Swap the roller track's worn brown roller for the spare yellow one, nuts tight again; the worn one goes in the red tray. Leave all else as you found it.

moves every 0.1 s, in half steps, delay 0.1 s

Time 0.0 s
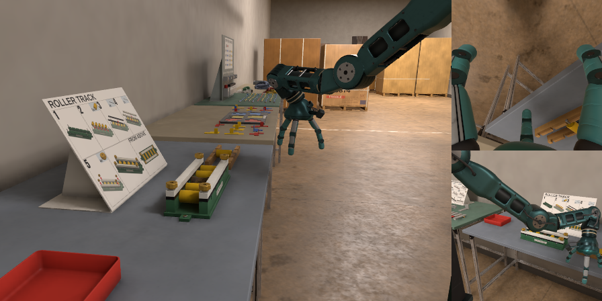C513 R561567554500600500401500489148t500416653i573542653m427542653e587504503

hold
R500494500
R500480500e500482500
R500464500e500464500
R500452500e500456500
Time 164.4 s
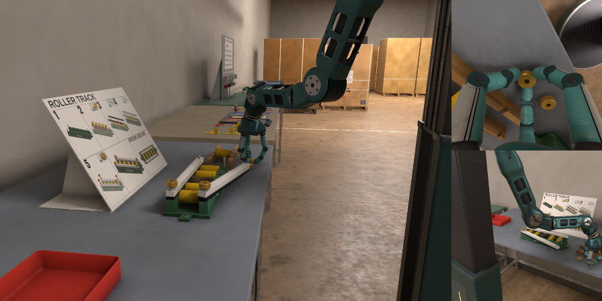C513 R522581563500600500526500403021t500481651i517510652m484509651e565512493

Rt499509496i489496495m513489492
Rt500505498i494497497m507494496
Rt500501500i499500500m501499500
Rt500499500i501500500m499500500
Rt500499500i501501500m499501500
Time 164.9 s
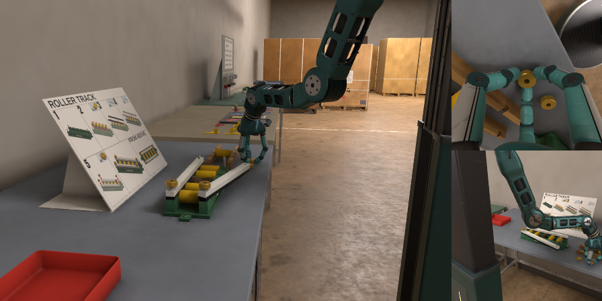C513 R522581563500600500526500403023t500480652i517510652m483510652e565512493

Rt500498500i502501500m499501500
Rt500498500i502501500m498501500
Rt500496500i503502500m497502500
Rt500497500i503502500m497502500
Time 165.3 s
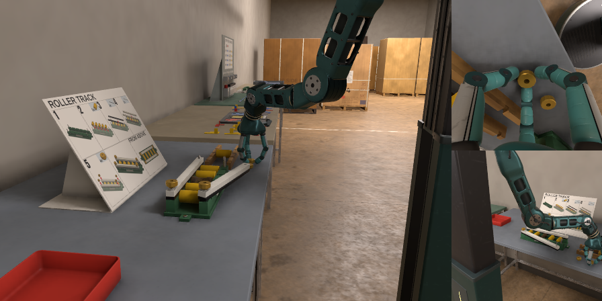C513 R522581563500600500526500403028t500477652i520511652m481511652e565512493

Rt500497500i503502500m497502500
hold
Rt500498500m498501500
hold
R500494500
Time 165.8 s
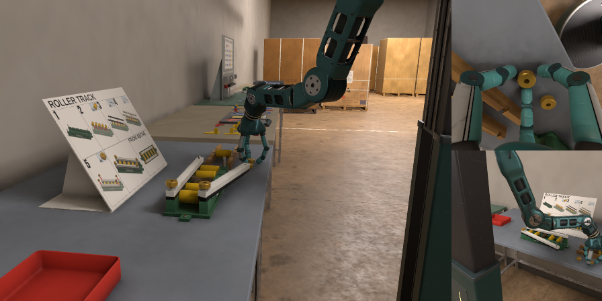C513 R522581563500600500526500403036t500473652i523513652m477513652e565512493

R500484500
R498472498500502500500
R496462496498504500500
R485456487496508500500
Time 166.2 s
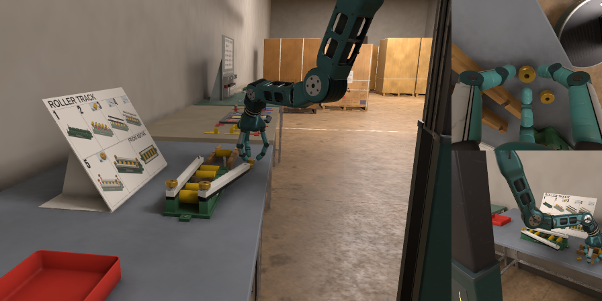C513 R522576562500600500525500403037t500473652i523513652m477513652e565512492

R463458472494512500500
R444466458492516500500
R430478445490518502500
R421486439488520501500
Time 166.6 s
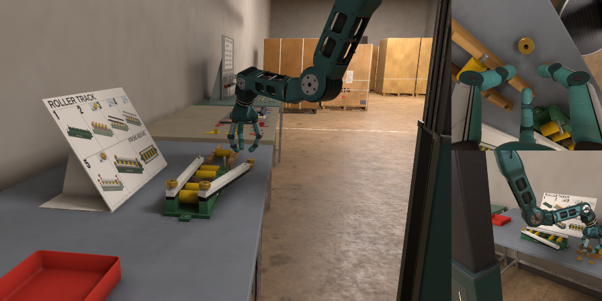C513 R513568555499600495516496401037t500473652i523513652m477513652e562511492

R417490434488522499500
R417490434488522499500
R419492434488520499500
R423496437488518497500
